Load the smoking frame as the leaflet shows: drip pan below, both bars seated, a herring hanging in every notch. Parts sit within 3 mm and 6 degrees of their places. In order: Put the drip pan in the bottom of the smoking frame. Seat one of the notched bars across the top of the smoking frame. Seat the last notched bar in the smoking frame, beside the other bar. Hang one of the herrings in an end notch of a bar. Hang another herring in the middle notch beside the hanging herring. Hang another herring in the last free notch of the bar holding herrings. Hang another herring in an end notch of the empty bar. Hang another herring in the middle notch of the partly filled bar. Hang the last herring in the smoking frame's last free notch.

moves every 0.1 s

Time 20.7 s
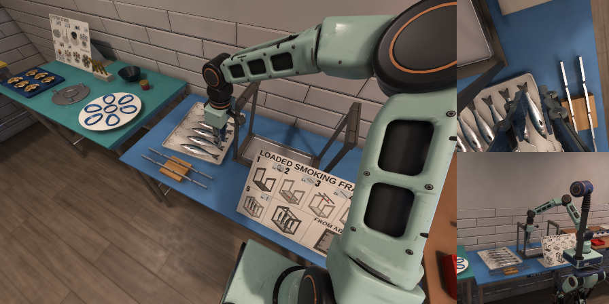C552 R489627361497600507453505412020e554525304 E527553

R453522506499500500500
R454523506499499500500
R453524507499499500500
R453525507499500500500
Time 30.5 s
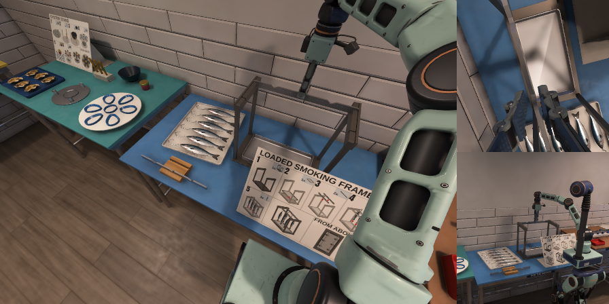C552 R567592391499600499454499411020e577534305 E527553

R498477498
R486476490
R473483483501500499500
R463496477
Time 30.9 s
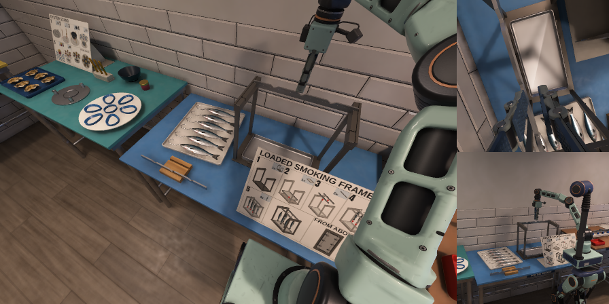C553 R561584386500600500454500411020e574529301 E527553

R458510474e500480478
R458519474e500485481
R458522474500501501500e497487484
R457524475
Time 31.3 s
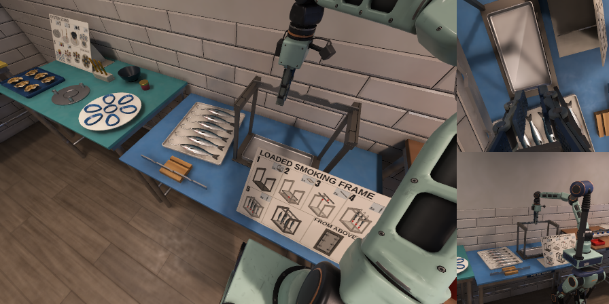C553 R543590375500600501453501412020e573521292 E527553

R459524477
R459525478
R458525478
R458525481
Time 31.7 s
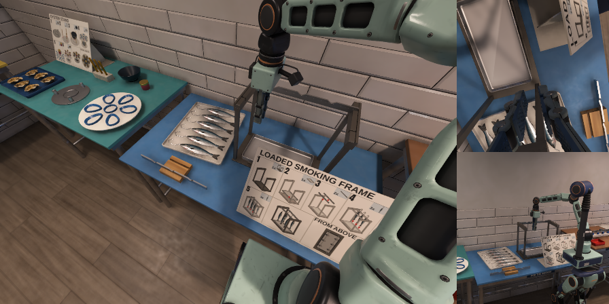C552 R525601365500600501453501412020e568517290 E527553

R457526483
R455526486500500500500e486504513
R455526489e484508518
R454526493e480510520
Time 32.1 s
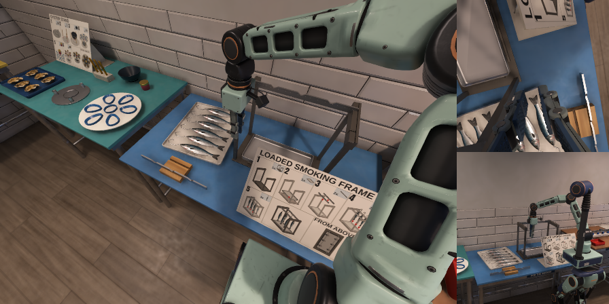C552 R505613359501600501453501412020e561519296 E527553

R454525495e477513521
R454524497e475515522
R453525498e473517523
R452526499
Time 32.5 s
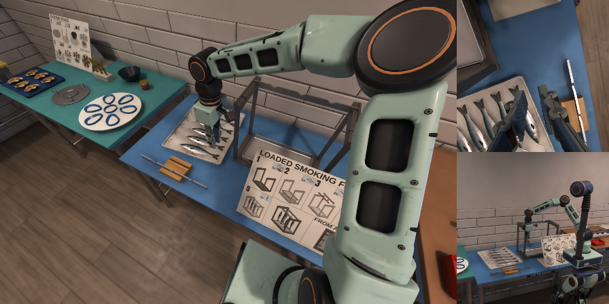C552 R485624357501600501453501412020e549526306 E527553

R452526498
R454525499
R454526500
R453527500500499501500
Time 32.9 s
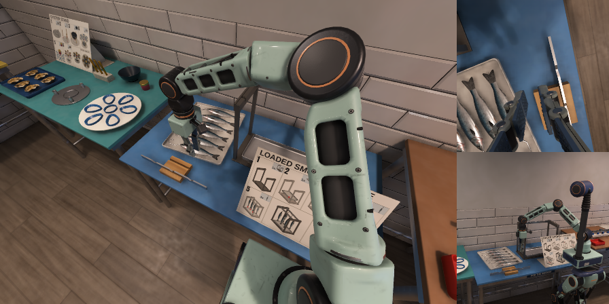C552 R464636357501600501453501412020e533536314 E527553

R454527499
R454528500e463531510
R456529500e463534509
R461531500
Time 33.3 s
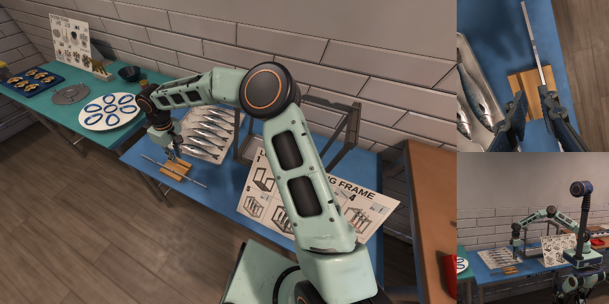C553 R444648356501600500454500411020e517549318 E527553

R467534500
R481530501
R493524501
R500512501
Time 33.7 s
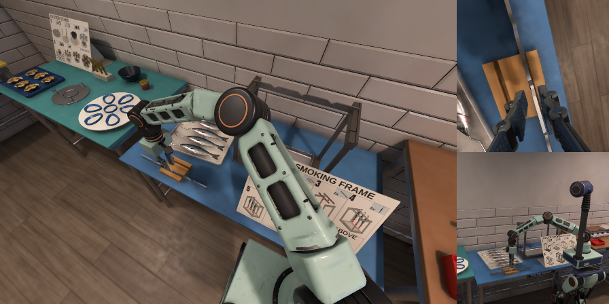C553 R434661357501600500454501411020e507560319 E527553

hold
R500500500500500500500
hold
R500500500
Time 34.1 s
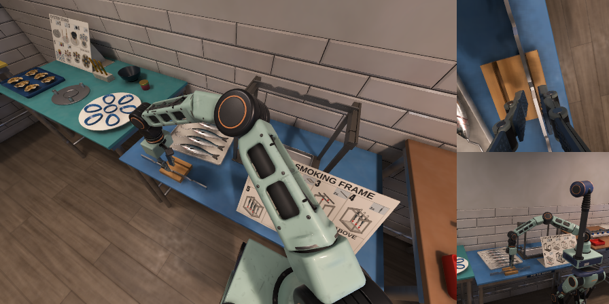C553 R434663356501600500454501411020e507561320 E527553

hold
hold
hold
R500499501
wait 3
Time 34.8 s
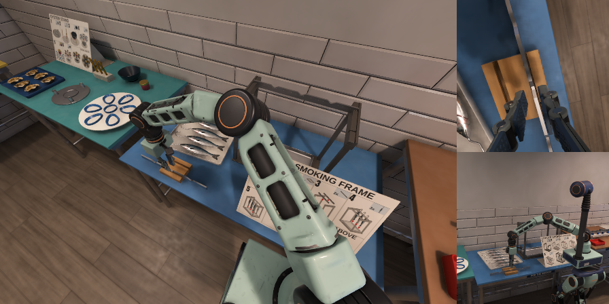C552 R434662357501600500454501411020e507561320 E527553

R500509500
R500518500
R500522500
R500519501
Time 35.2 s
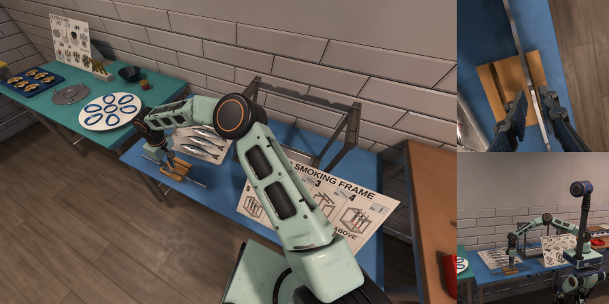C553 R434668357501600500454500411020e506564320 E527553

R500511501
hold
hold
R500500500500499500480
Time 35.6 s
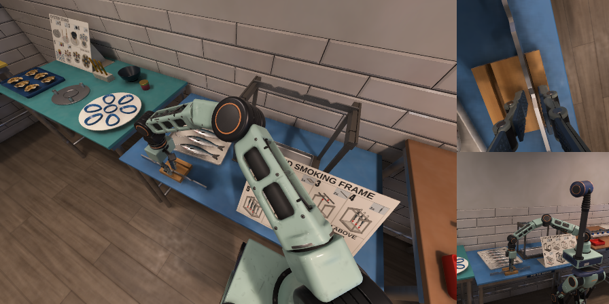C552 R434671357501600500454501411020e505565320 E527553

hold
R500500500500500500500
hold
hold
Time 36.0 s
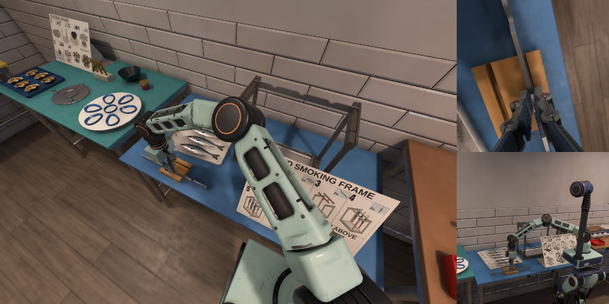C552 R434671357501600500454501411006e505566320 E527553

hold
hold
hold
R500488500
R501477500500501500500
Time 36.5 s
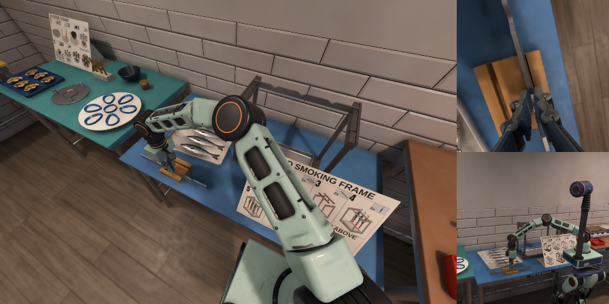C553 R434668357501600500454501411006e506565320 E527553

R504469501500505500500
R507466502500509500500e511481498
R512466503500514500500
R517467504500517500500
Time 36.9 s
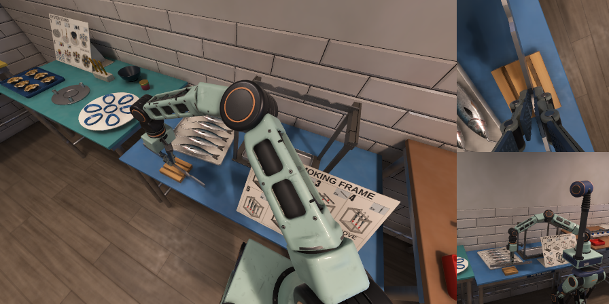C553 R439655358501600500440501420006e510556319 E527553

R520468505500518500500
R520468504500518500500
R521467504500518500500
R522466505500518500500
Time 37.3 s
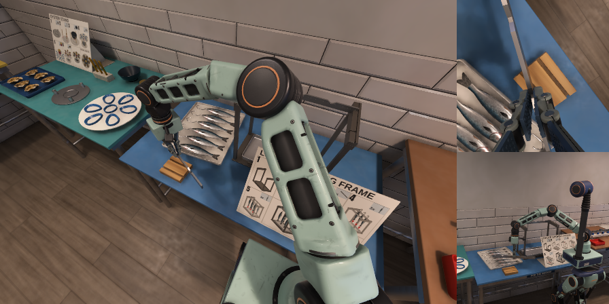C553 R448641360500600501420501440006e517544316 E527553

R522467505500518500500
R522467506500518500500
R522468505499518500500
R522467505500518500500e515483491
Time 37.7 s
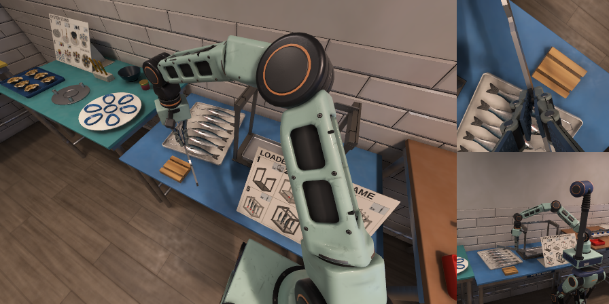C553 R457627362500600500406500466006e524535311 E527553

R522467505500518500500
R522466505500518500500
R522467505500518500500
R521468506500518499500
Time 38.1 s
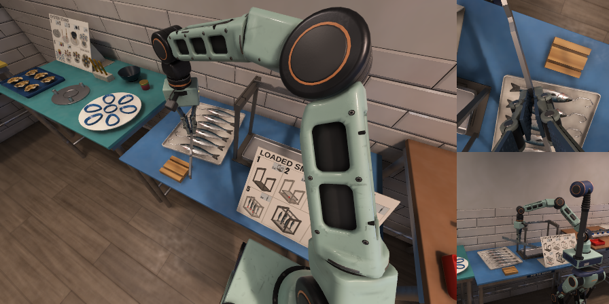C553 R467612365500600500400500493006e530527306 E527553

R522467505500518499500
R522467505500518500500
R523467505500519500500
R523468505500519500500
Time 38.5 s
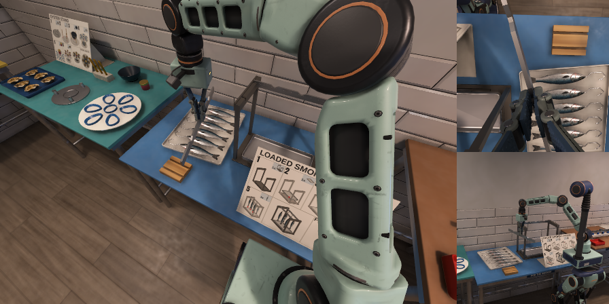C553 R477598367500600500403500523006e534522301 E527553

R523469504500518500500
R523470504500518500500
R523472504500518499500
R524474504501518499500
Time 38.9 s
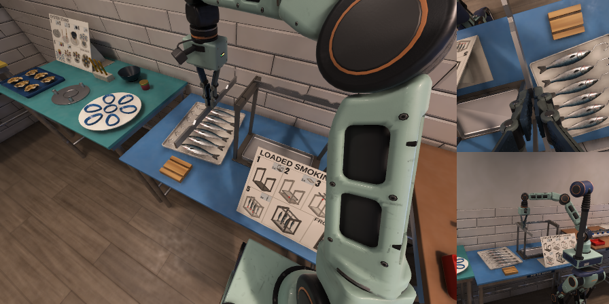C553 R487586369501600500413501549006e536518297 E527553

R525479502501518500500e510493492
R527484501500518500500
R528489500500518500500
R527493499500518500500
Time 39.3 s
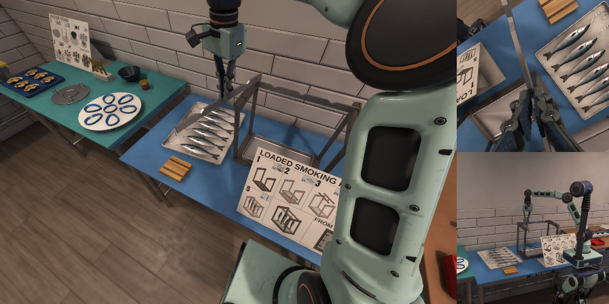C553 R499580369500600500430500571006e541514292 E527553

R528495498500518499500
R529497499500518499500
R529497499500518500500
R529498498500518500500
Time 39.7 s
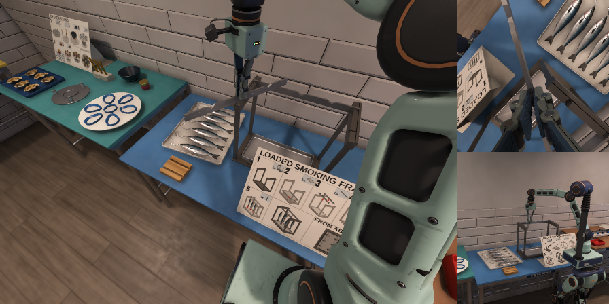C553 R511579368500600500453500588006e544511288 E527553

R530498498500518500500
R529499498500518500500
R530499498500518499500
R529500497500518499500
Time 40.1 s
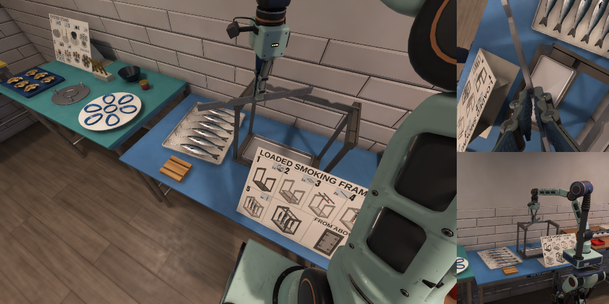C553 R525579368501600500480500598006e547509283 E527553

R528499498500518500500
R529499498500518500500
R529500498500518500500
R529500498500518500500
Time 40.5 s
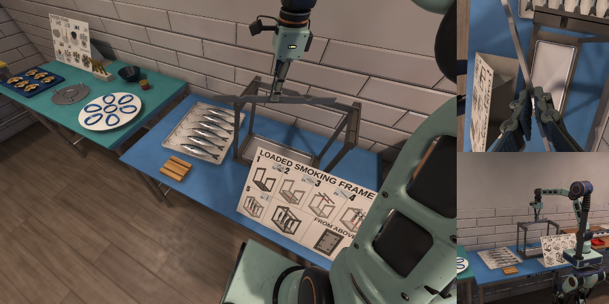C553 R537580367500600500508500600006e549507280 E527553

R529501498500518500500
R529502498500518499500
R527504498500518499500
R525505499500517500500
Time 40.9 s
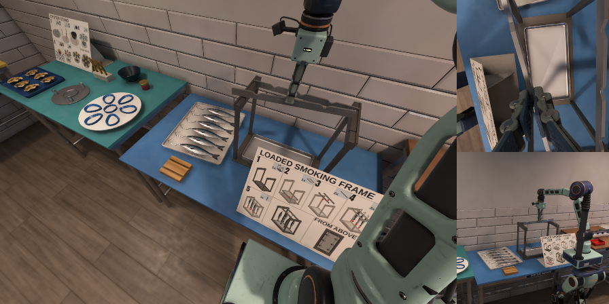C553 R549581366501600500535500594006e552507278 E527553

R520505499500513500500
R514503499500508500500
R506501499500504499500
R502499500
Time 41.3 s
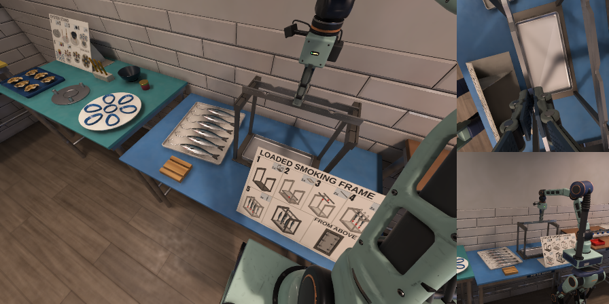C553 R555583366501600500546500589006e553507278 E527553

R500499500500500500500
hold
R500500500
R500506500499501501500
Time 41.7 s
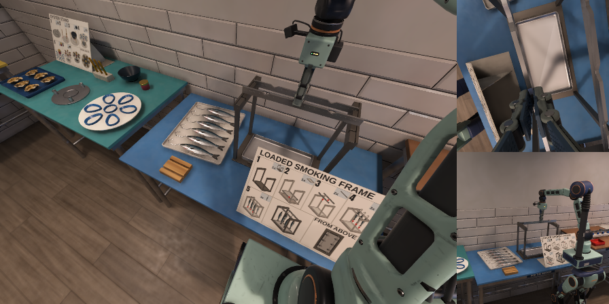C553 R555584366500600500546500589006e553507278 E527553

R500513500498501502500
R501514500
R501511500e505502503
R500509499e505501502
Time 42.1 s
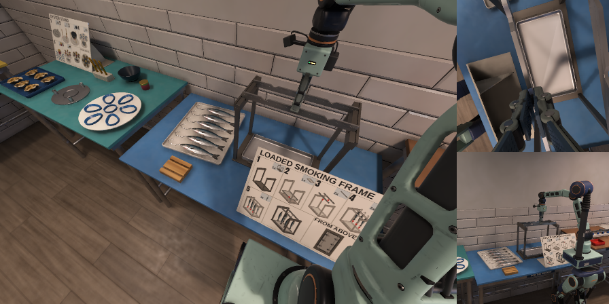C553 R555590366499600498546502589006e554508280 E527553

R500508500
R500505500499500500500
hold
hold
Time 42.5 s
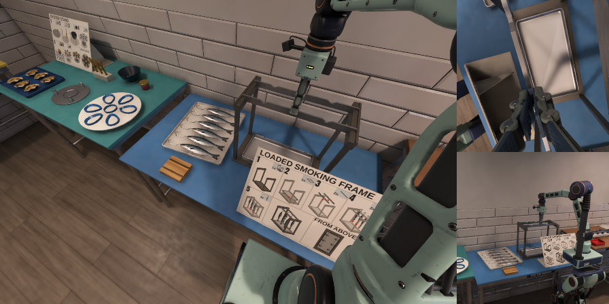C553 R555592366499600497546503589006e555509281 E527553

hold
hold
R500500500501500500514
hold
R500499500
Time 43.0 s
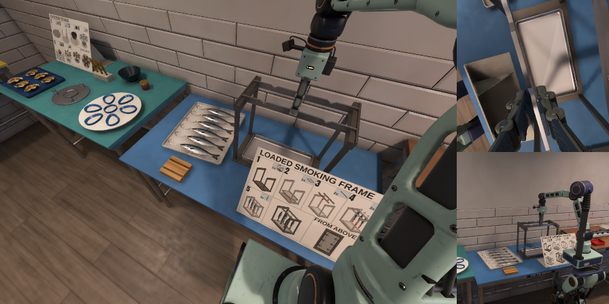C552 R555592366499600498546502589019e555508281 E527553

hold
hold
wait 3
R500501499
hold
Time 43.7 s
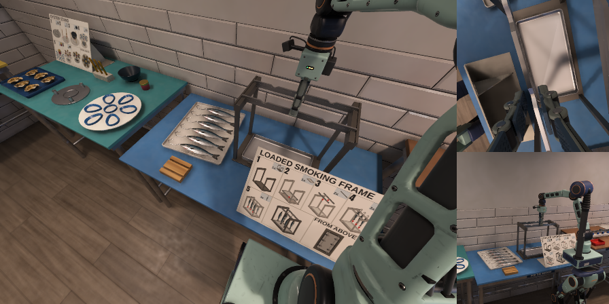C552 R555592366499600498546502589020e555508281 E527553

R500500500
hold
hold
R500488500
R500477501500500500523
